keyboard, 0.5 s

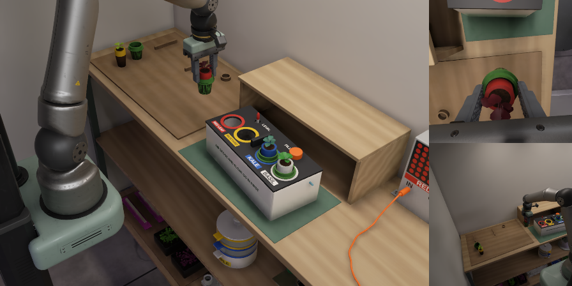R -26 747 1231, 0 100 0, -80 1 -59, 48. Base. Camera 921, 0 63 78, 100 0 0

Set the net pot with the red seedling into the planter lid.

> d59 r7 s100 x2
